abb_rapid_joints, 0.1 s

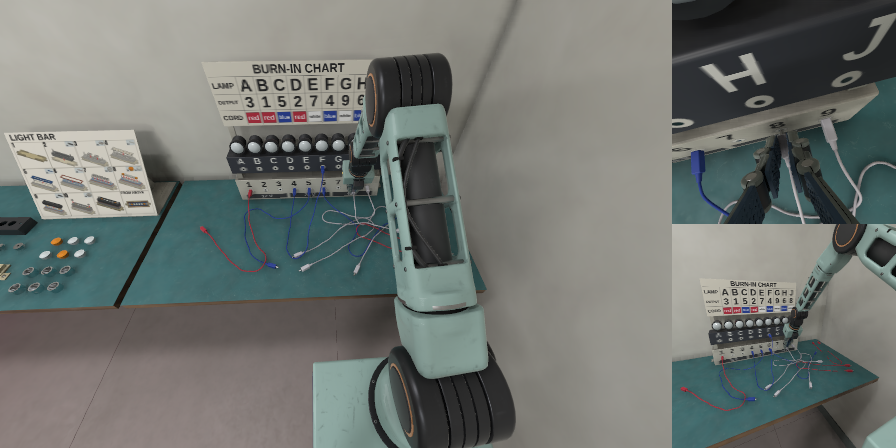R joints -5 48 -3 93 2 10 2, 703 18 70, 49 -1 -87, -1 -100 1, 11. Torso joints 357. Camera -5 130 709, 64 -4 -77, -6 -100 0
MoveAbsJ [-4.7,48.5,-3.4,92.8,2.1,9.8,1.7], vmax, fine, tool0;
g_MoveTo 10.7;
Set_torso [356.7];

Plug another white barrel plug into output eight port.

MoveAbsJ [-4.7,49.5,-3.4,90.9,2.1,10.2,1.8], vmax, fine, tool0;
g_MoveTo 5.4;
